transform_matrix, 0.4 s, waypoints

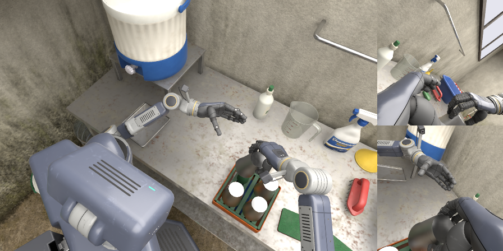R 487 1 240, -12 21 -97, 42 90 14, 53, tips 15 14 124, 21 82 126, 3 81 126, -13 74 122, -27 77 109. L 491 146 276, -1 -100 0, -100 1 -1, 96, tips 15 9 124, 21 -102 125, 4 -103 125, -12 -102 121, -28 -102 104. Base. Camera 107 -138 1009, 30 42 -85, 83 -56 1
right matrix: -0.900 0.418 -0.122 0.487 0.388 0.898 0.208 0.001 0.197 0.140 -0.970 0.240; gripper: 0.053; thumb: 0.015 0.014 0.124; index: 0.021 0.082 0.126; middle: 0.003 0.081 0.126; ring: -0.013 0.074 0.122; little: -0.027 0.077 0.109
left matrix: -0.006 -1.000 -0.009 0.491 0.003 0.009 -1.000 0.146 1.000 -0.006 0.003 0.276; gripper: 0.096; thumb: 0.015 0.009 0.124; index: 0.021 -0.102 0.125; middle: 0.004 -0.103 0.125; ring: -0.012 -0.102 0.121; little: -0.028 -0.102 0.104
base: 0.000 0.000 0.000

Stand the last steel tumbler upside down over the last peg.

right matrix: -0.950 0.312 0.009 0.486 0.313 0.950 0.012 0.008 -0.005 0.014 -1.000 0.234; gripper: 0.038; thumb: 0.017 0.046 0.117; index: 0.020 0.064 0.123; middle: 0.004 0.068 0.123
left matrix: -0.006 -1.000 -0.009 0.491 0.003 0.009 -1.000 0.146 1.000 -0.006 0.002 0.276; thumb: 0.014 0.009 0.124; index: 0.021 -0.102 0.126; middle: 0.004 -0.102 0.125; ring: -0.012 -0.103 0.121
